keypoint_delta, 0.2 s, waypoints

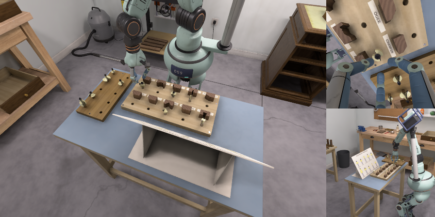R -127 536 611, 2 100 -3, -97 1 -23, 35, tips 0 -25 146, 23 13 146, -22 13 147. Base. Camera 612, -1 79 61, 100 1 0

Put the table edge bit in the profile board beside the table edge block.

R468496509492499501509499502t500504500i497499500m504497500 B500500500
